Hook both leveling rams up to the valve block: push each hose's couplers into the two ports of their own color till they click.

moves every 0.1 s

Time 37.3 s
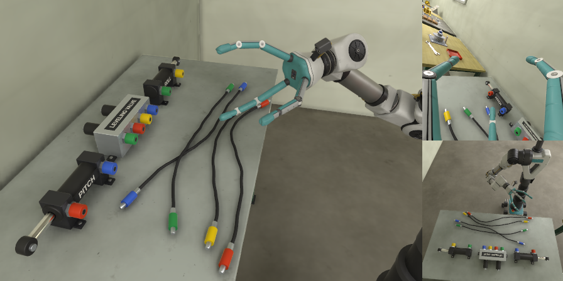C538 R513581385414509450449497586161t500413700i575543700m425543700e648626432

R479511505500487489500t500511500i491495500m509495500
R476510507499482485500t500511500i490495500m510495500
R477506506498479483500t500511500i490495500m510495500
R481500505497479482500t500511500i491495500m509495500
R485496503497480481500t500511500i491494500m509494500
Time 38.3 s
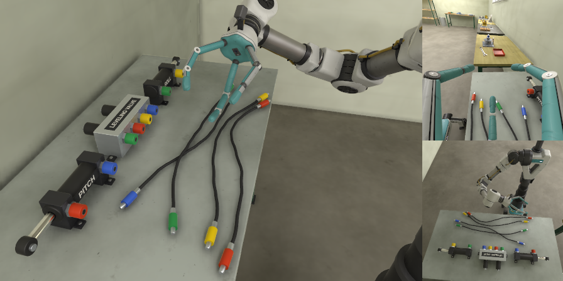C538 R501585388464537414424542550091t500449700i545526700m455526700e604606461

R480502502501492474500t500512500i490494500m510494500
R476506500503494472500t500512500i490494500m510494500
R473510498505496472500t500512500i489494500m510494500
R469514494508497471500t500512500i489494500m511494500
R467516491511498471500t500511500i489494500m511494500
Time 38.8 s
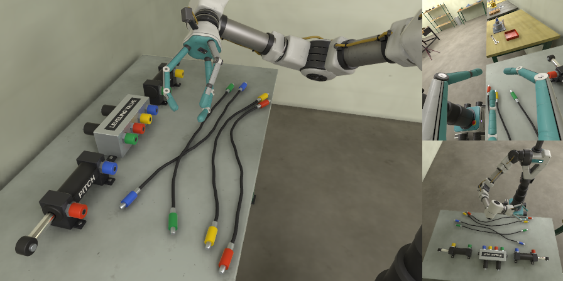C538 R491591389491551414444568546053t500469700i529517700m471517700e579596461

R465517487514499472500t500506500i495497500m505497500
R466517485517500474500t500504500i495497500m505497500
R469514485519500478500t500506498i493496498m507496498
R474510486519501483500t500501500i498499500m502499500
R482506490516501488500t500499500e467469483
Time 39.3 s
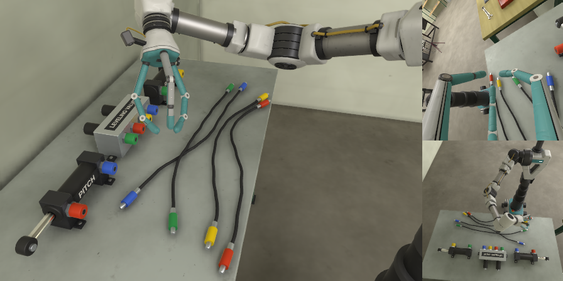C538 R478599384513569429469571563036t500476699i521512699m479512699e553582450

R489504493511501493500m498501501e480476491
R495501497
hold
hold
hold
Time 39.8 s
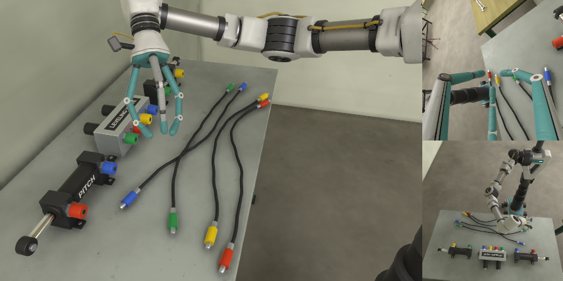C538 R476600384516573434472568568039t500474699i522513700m477513700e548576448

hold
hold
R501499498
R501499497
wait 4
R502502498e499501501
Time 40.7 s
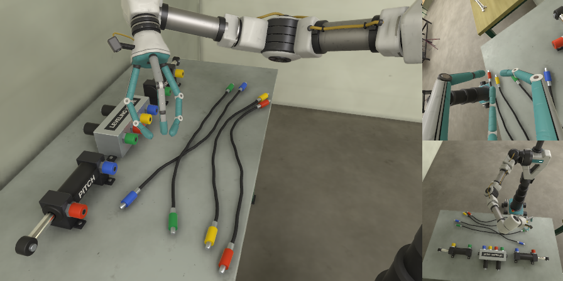C538 R476600383516573434472568568039t500474699i522513700m477513700e548576447

R501509498e499508502
R501519498e499516503
R500528499500500499500e499523503
R501531499e500526504
R501528499e499526504
